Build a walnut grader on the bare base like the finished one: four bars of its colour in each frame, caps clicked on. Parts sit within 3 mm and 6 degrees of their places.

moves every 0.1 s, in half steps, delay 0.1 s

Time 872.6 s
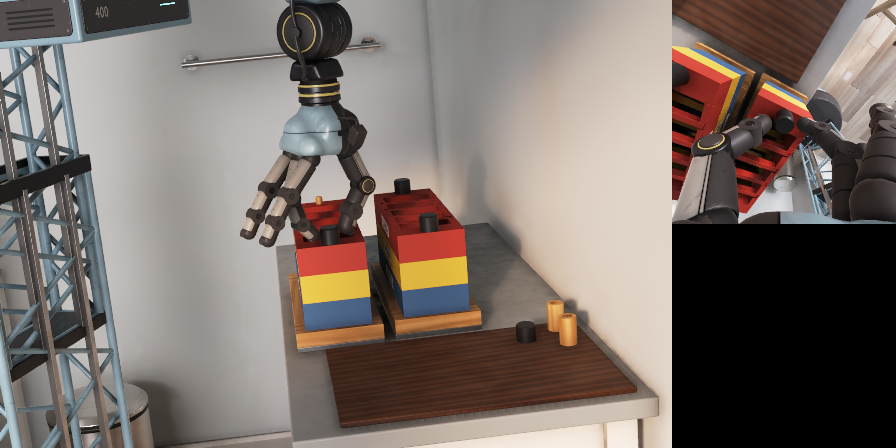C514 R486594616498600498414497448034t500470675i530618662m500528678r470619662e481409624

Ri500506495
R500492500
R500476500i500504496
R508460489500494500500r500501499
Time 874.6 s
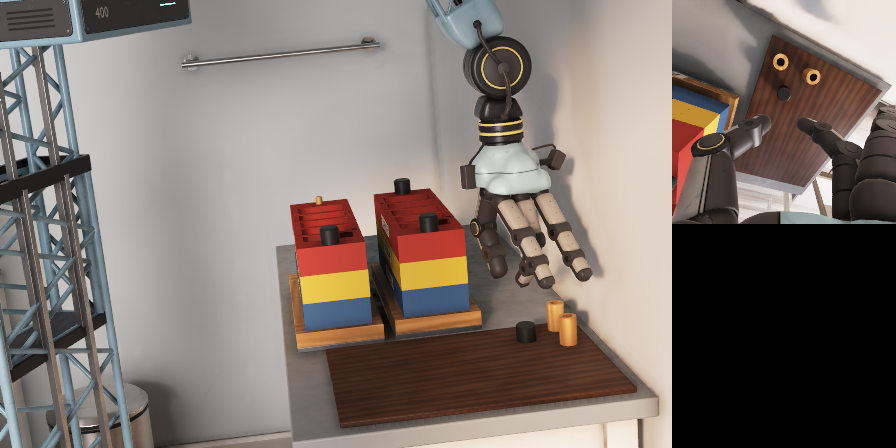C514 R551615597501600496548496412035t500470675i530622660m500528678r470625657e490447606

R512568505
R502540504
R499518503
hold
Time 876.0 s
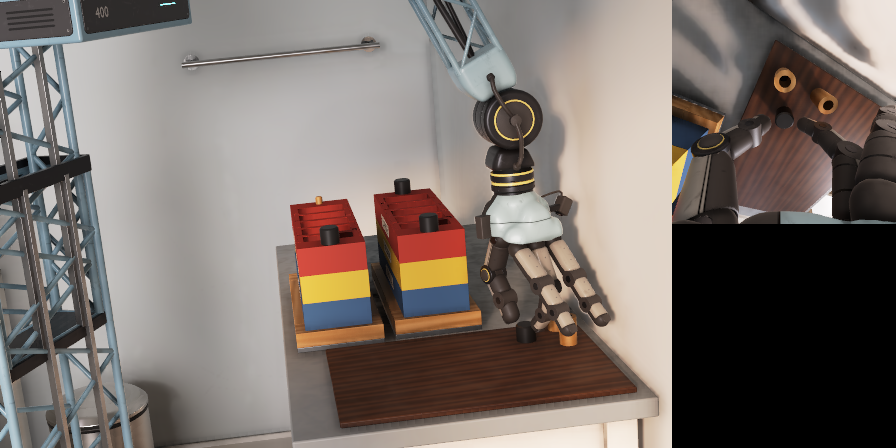C514 R552630598503600496551495414035t500470675i530622660m500528678r470625657e493461606

hold
R500500500
Rt500501500i500503497m500498500
Rt500504500m500495500
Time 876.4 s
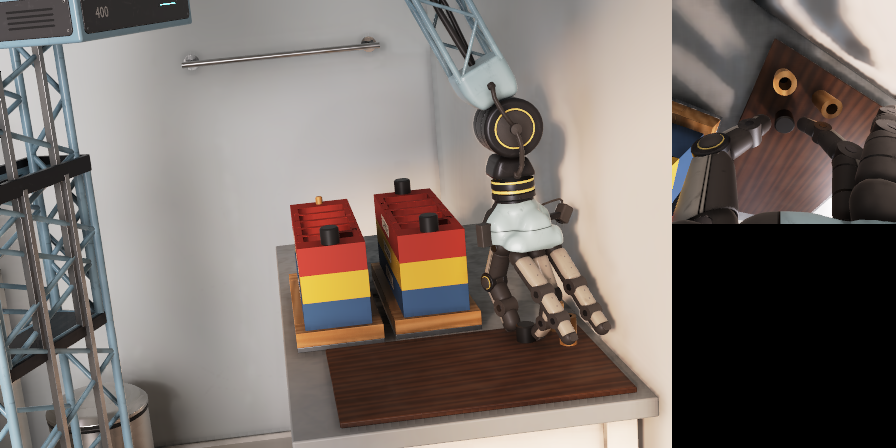C514 R552631598503600496551495414035t500470675i530622660m500528678r470625657e493462607

hold
Rt500504500m500495500
Rt500504500m500495500
Rm500495500
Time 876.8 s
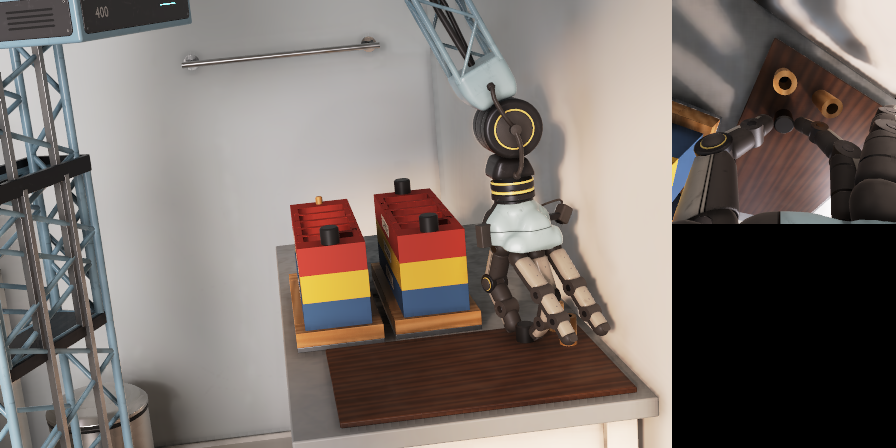C514 R552631598503600496551495414026t500474675i530621660m500523678r470625657e493462607

Rt500501500m500497499r500499501
Rt500503499i500500499m500493497r500494505
Ri500496503r500493506
Rt500505499i500495504m500493498r500492506
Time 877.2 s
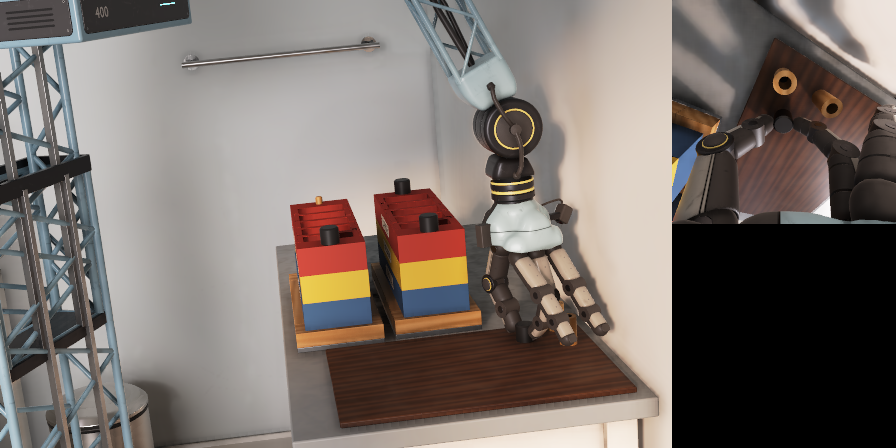C514 R552631598503600496551495414024t500474676i530616664m500521678r470620661e493462607

Ri500497503r500492506
Ri500499501r500492506
Ri500499501r500492505
Rr500492505
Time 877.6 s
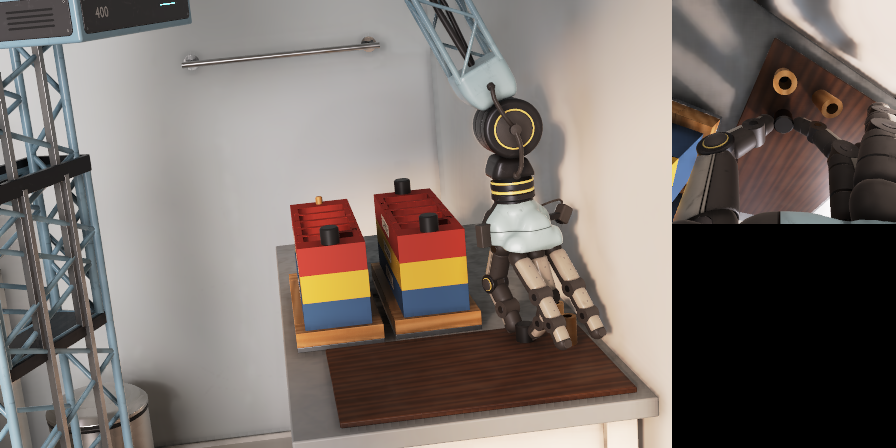C514 R552631598503600496551495414023t500475676i530613667m500522678r470610668e493462607

R500498500r500492505
R500494500i500499501r500493504
R500484500
R500470500
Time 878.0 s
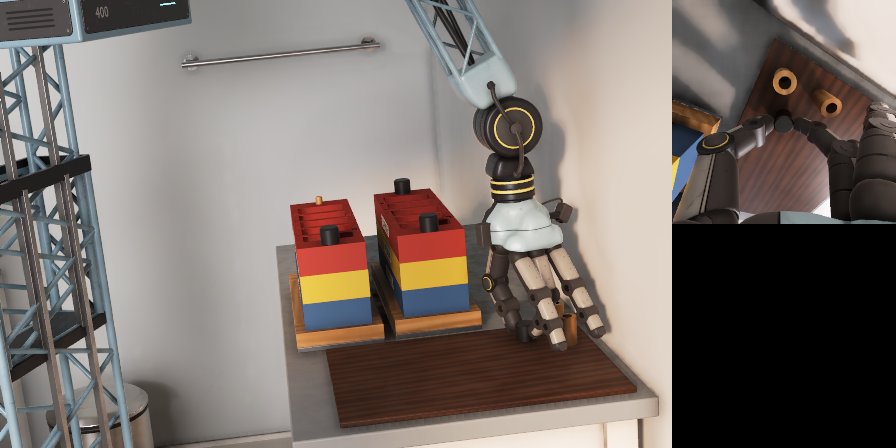C514 R552630598503600496551495414023t500475676i530611668m500522678r470602673e493460607

R500444500
R500412500
R495382504
R492366511e464384500
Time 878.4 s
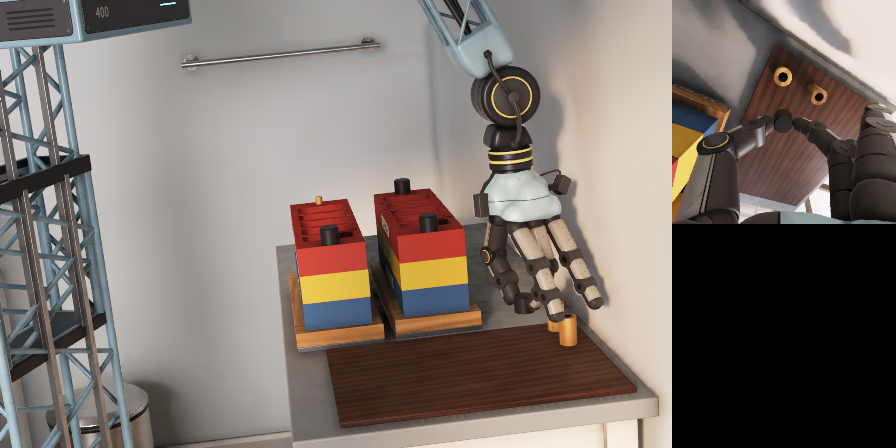C514 R552614598503600495551494414023t500475676i530610669m500522678r470601673e490446607

R484362521
R474366533
R457388552
R437422580
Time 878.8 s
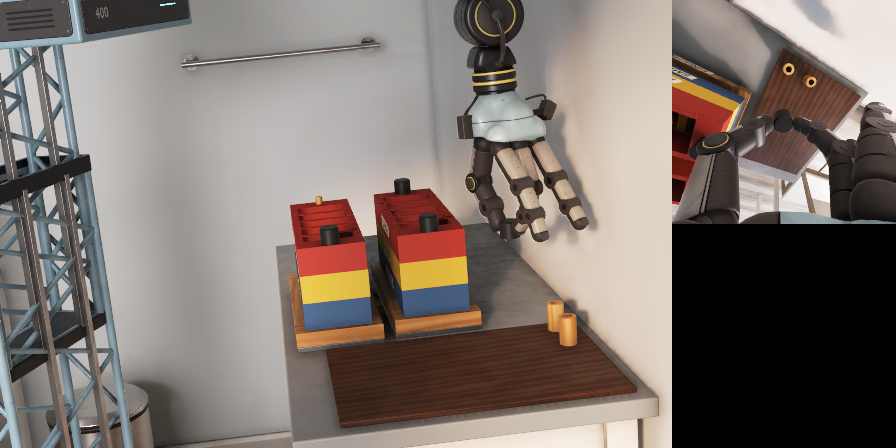C514 R547588604504600495551494414023t500475676i530610669m500522678r470601673e482421611

R420458600
R413484609e499438570
R410496611e505452578
R410502611503500501500e511460590
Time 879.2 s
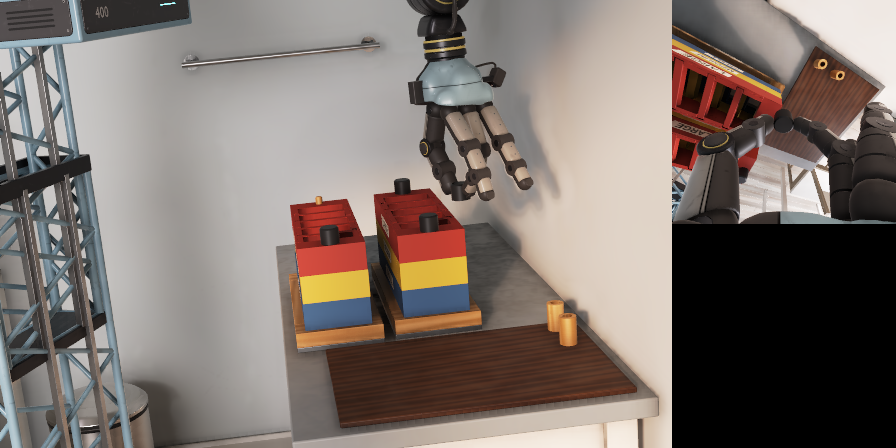C514 R528583627504600496551494414023t500475676i530610669m500522678r470601673e481408626

R410502611e513464603
R411500610
R414500602
R419500598
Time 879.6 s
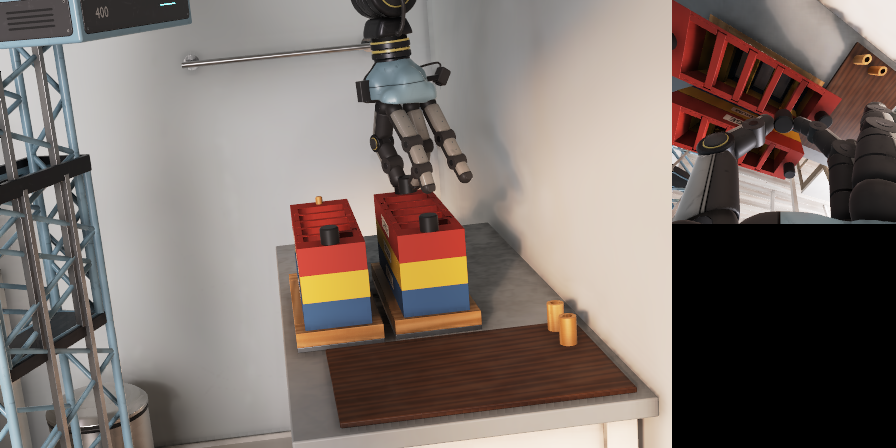C514 R512583646504600496551495414023t500475676i530610669m500522678r470601673e484401649

R423500593
R425500592502500504500
R424500591
R423500593
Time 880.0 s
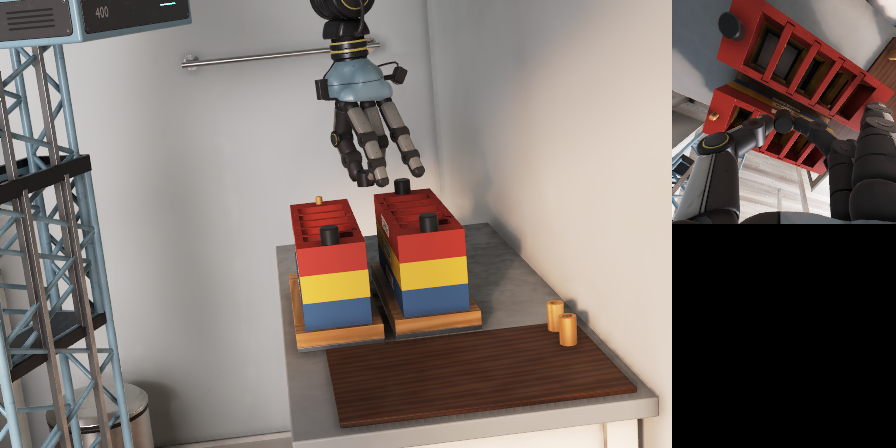C514 R497583664503600497551496414023t500475676i530610669m500522678r470601673e484399671

R419500598e488498613
R425504592
R440508572
R462516545
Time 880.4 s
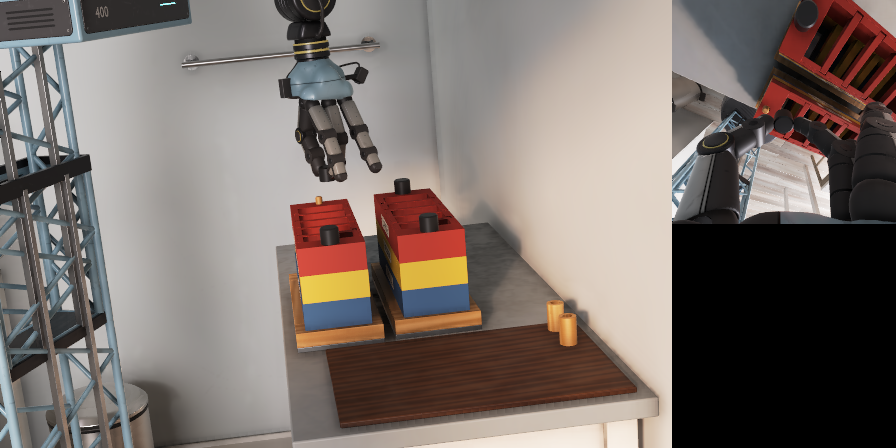C514 R482584682503600497551496414023t500475676i530610669m500522678r470601673e481399693

R481526520
R495528504
hold
hold
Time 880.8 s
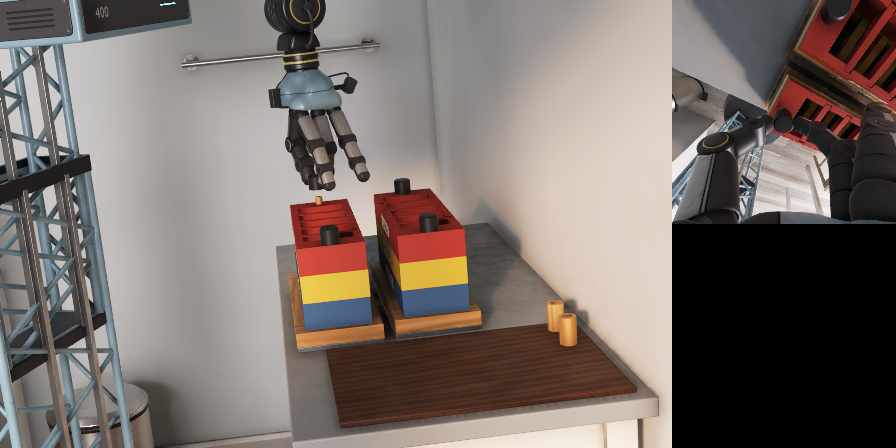C514 R480588684502600497551496414023t500475676i530610669m500522678r470601673e484404697

hold
hold
hold
R500500500
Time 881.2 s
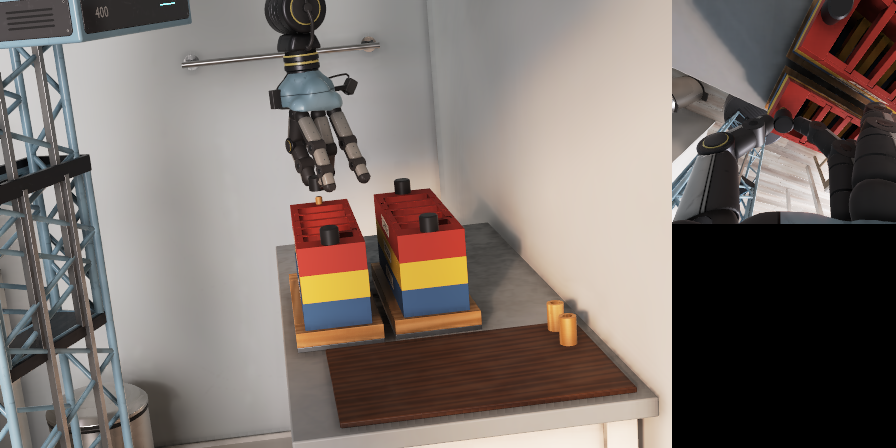C514 R480588684502600497551496414023t500475676i530610669m500522678r470601673e484404697

hold
hold
hold
R500506500
R503512501
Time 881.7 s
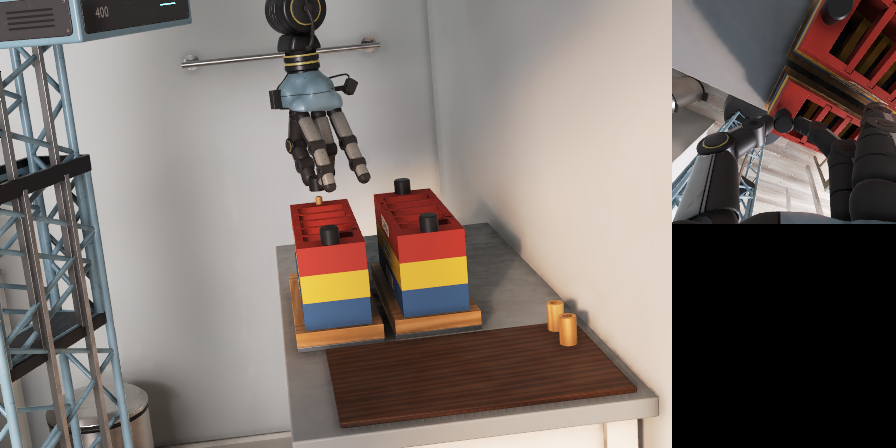C514 R480589685502600497551496414023t500475676i530610669m500522678r470601673e484404697

R503514501
R500510500
R497510499
R500512500
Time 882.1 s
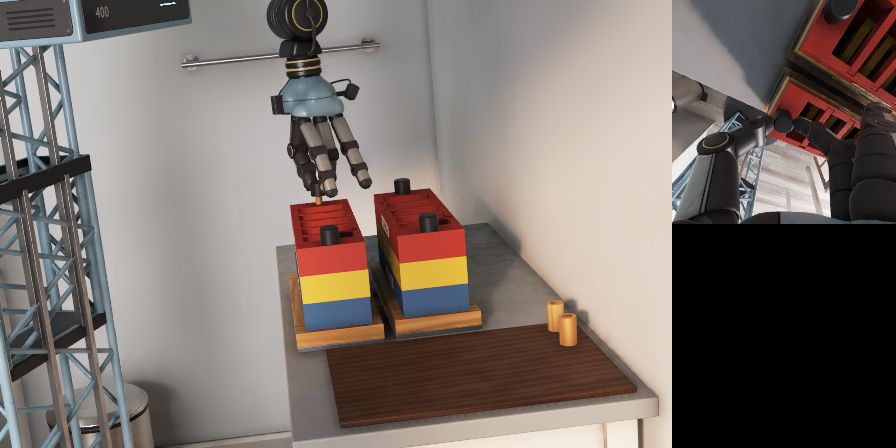C514 R480591685502600497551496414023t500475676i530610669m500522678r470601673e486407698

R500516500
R500514500
R500508500
hold
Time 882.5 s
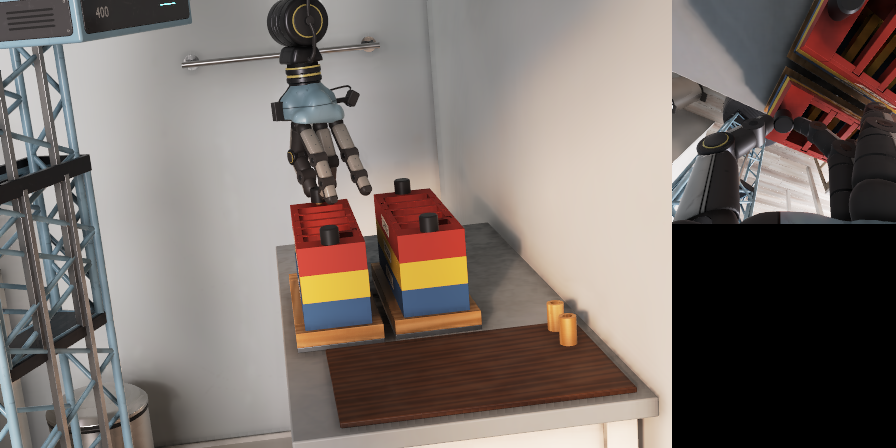C514 R480594685502600497551496414023t500475676i530610669m500522678r470601673e487410698

R500500500
hold
hold
Rt500513496i500503498m500482494r500503499
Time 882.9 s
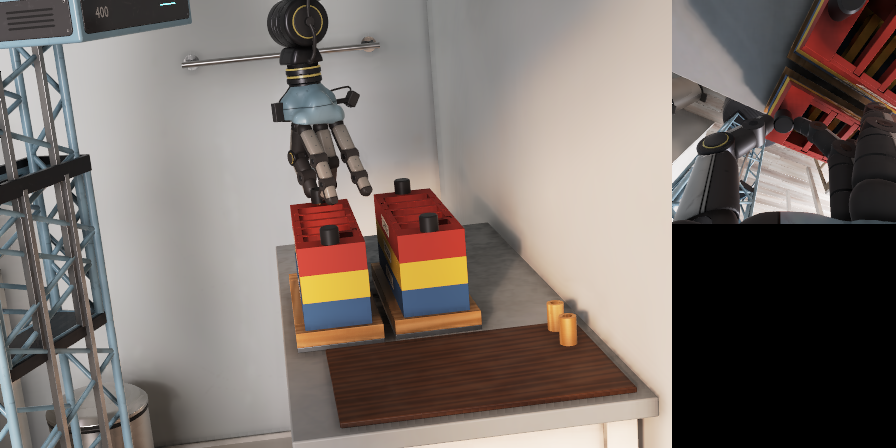C514 R480594685502600497551496414022t500475676i530610669m500521678r470602673e487410698

Rt500523490m500467485
R500502500t500532484i500501499m500455474r500499500
R499506503i500499501m500455474r500496502
R499512503i500498502m500454474r500495502
R498518501i500496503r500495503
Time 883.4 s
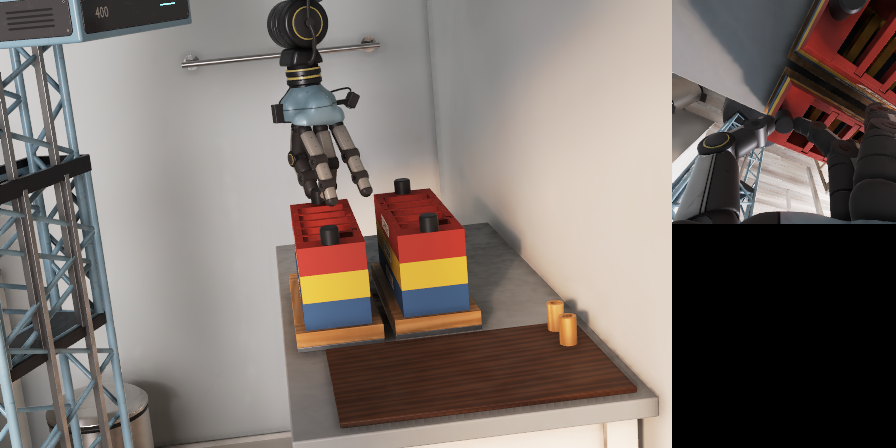C514 R480594685503600497551496414020t500478674i530611668m500521678r470600674e488411699

R500524500i500497502r500495502
R500530500m500453473
hold
hold
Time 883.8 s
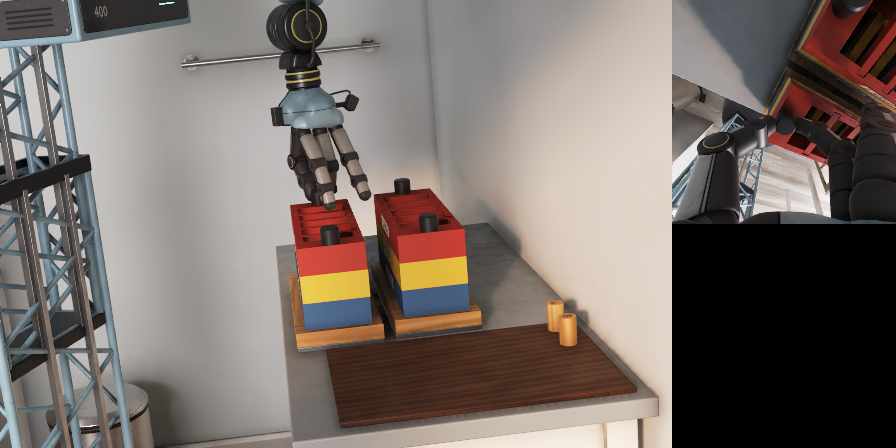C514 R480596685503600497551496414020t500478674i530608671m500521676r470595676e489413700

hold
hold
R500508500t500529487i500499501
R500498500
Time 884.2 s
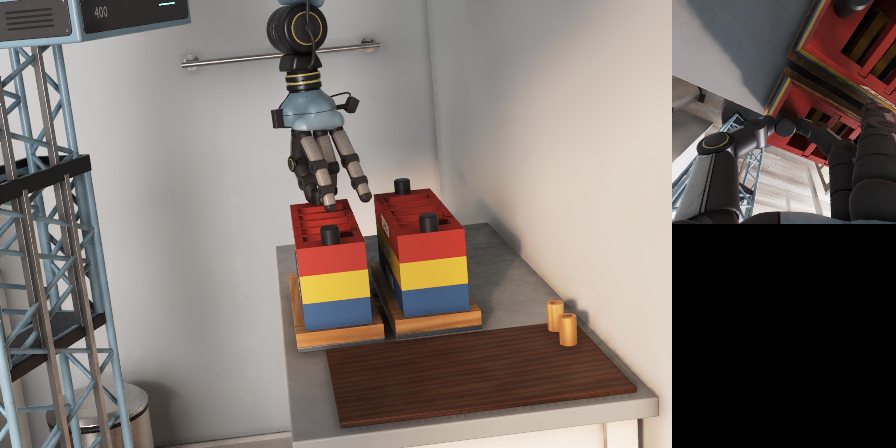C514 R480596685503600497551496414020t500478674i530608670m500521677r470595676e489413700

R501492497i500499500
R501488497t500523491i500501500m500463483
Rt500508497m500487496
Rt500500499m500499500
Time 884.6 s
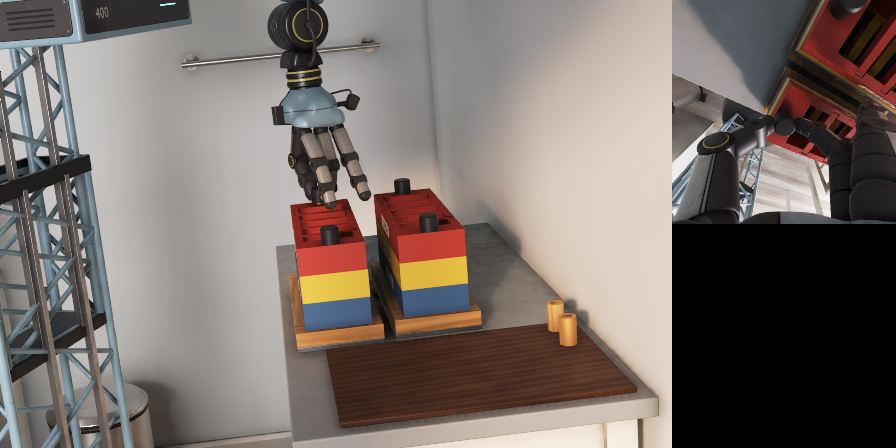C514 R480595685503600497551496414021t500477674i530606672m500522677r470595676e488411699

Rt500500499m500500499
Rt500500499i500500501m500500499
Rm500500499
Rt500498500i500500501m500502500
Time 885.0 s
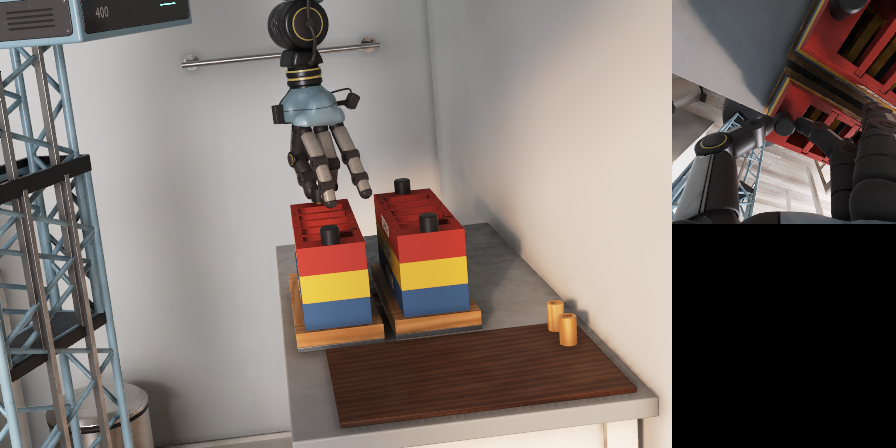C514 R480595685502600497551496414025t500475674i530608670m500524677r470595676e488411699

Rm500502500
Rt500498500
R499500498i500505497m500502500r500507497
Rt500498501i500511492r500516492
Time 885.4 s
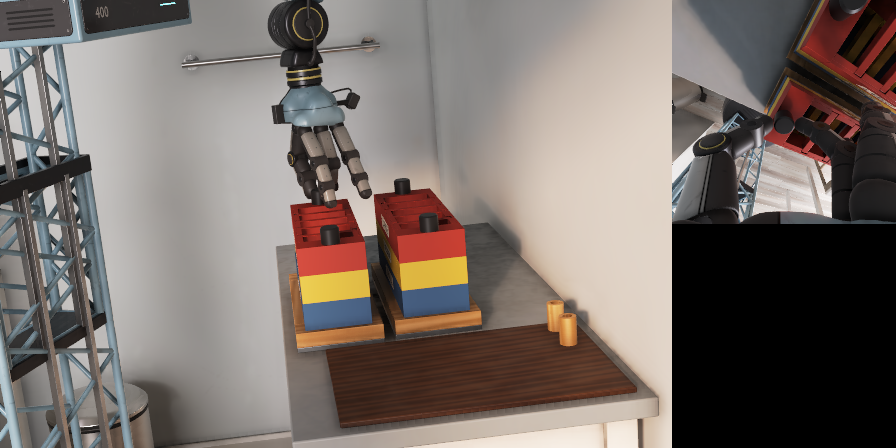C514 R480595685502600497551496414029t500473674i530609670m500526677r470597675e488411698

Rt500497501i500508494m500502501r500517490
Ri500506496m500502501r500516489
Rt500497501i500505496r500514489
Ri500506495r500510492
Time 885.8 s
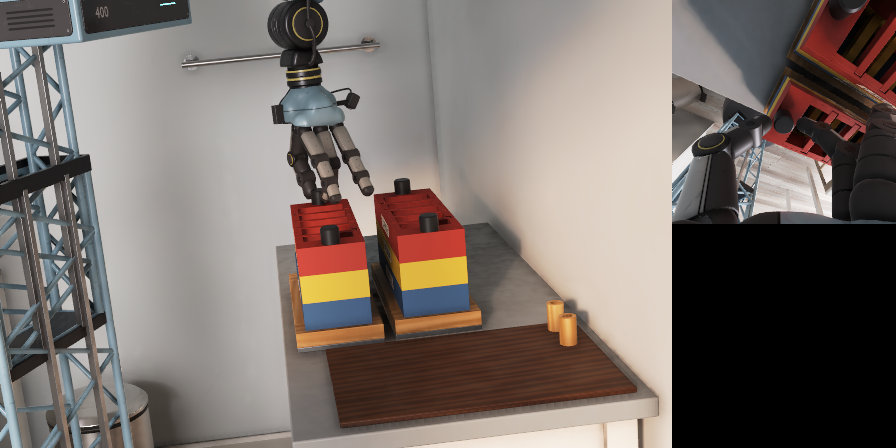C514 R480595685502600497551496414034t500471675i530617664m500528678r470617663e488411698

Ri500508493r500506495
R500492500t500496500m500504500r500504497
R500478500t500493500m500507500
R500456500t500490500m500510500
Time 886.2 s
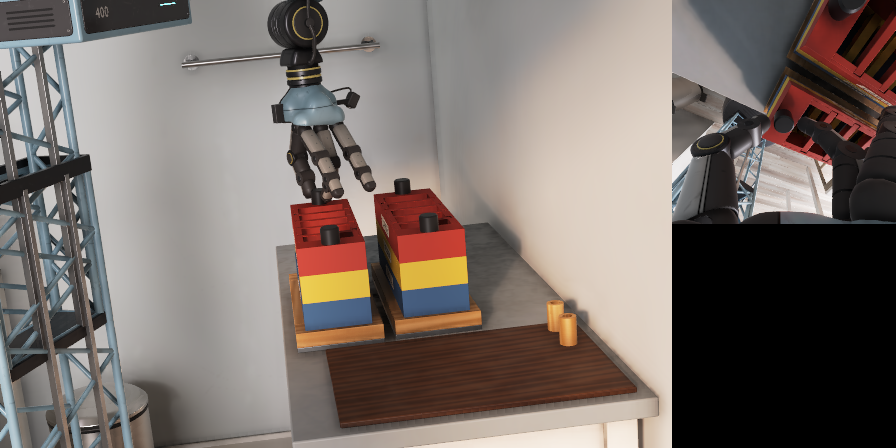C514 R480593685502600497551496414041t500467676i530624657m500531678r470624657e487409698

R499434498t500489500m500511500
R499418498t500488500m500511500
R500412500
R500422500
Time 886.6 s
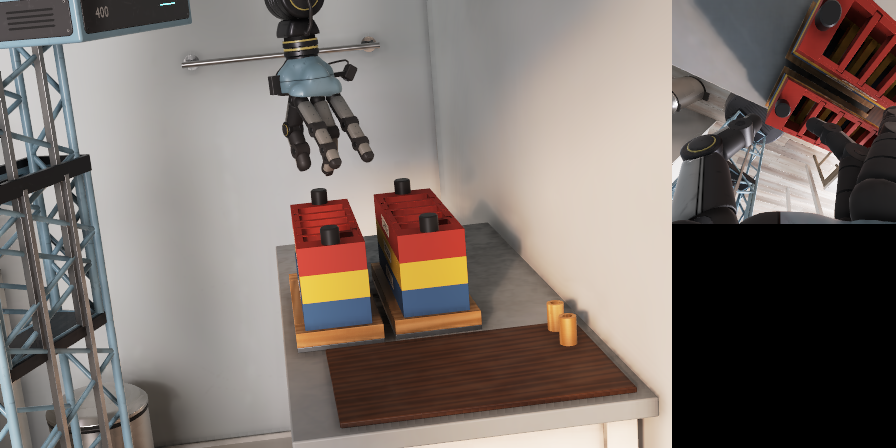C514 R480576685503600497551496414067t500454676i530625657m500544678r470625657e476393693

R500442500
R500466500
R500486500
hold
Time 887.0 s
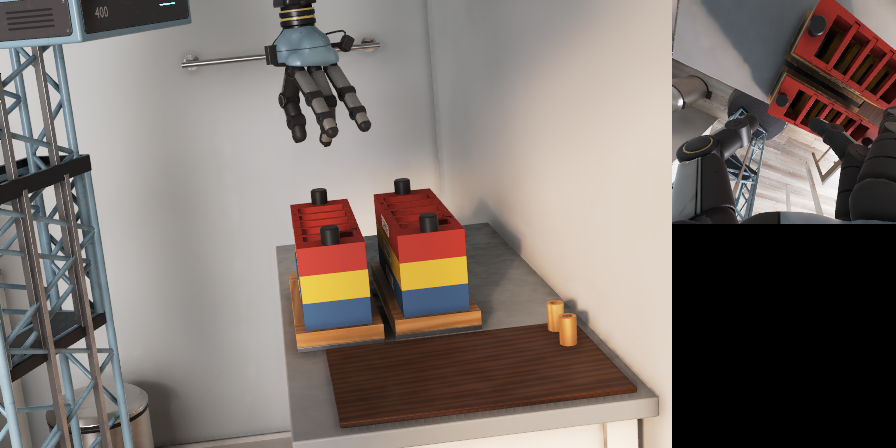C514 R480569685503600497551496414069t500452676i530625657m500545678r470625657e469385689

hold
hold
hold
hold
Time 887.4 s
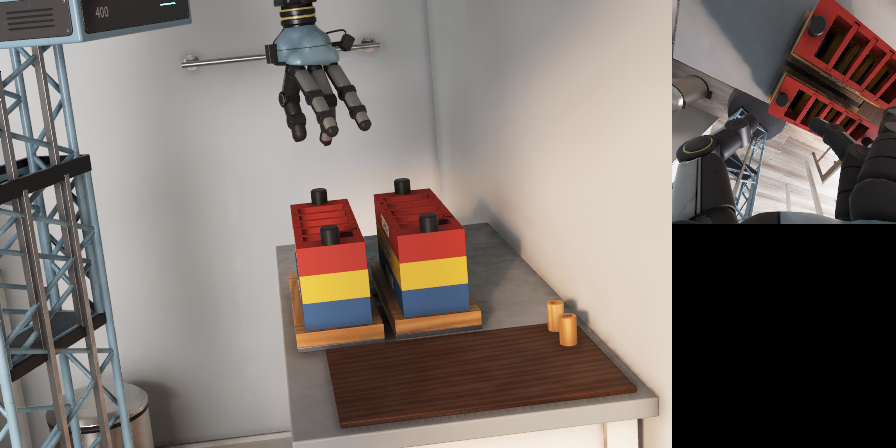C514 R480570685502600497551496414069t500452676i530625657m500545678r470625657e469385689

hold
hold
hold
hold
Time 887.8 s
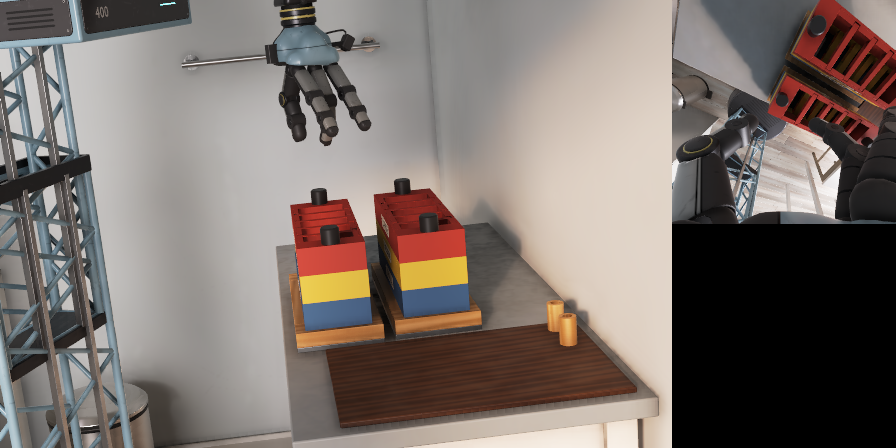C514 R480570685502600497551496414069t500452676i530625657m500545678r470625657e469385689

done
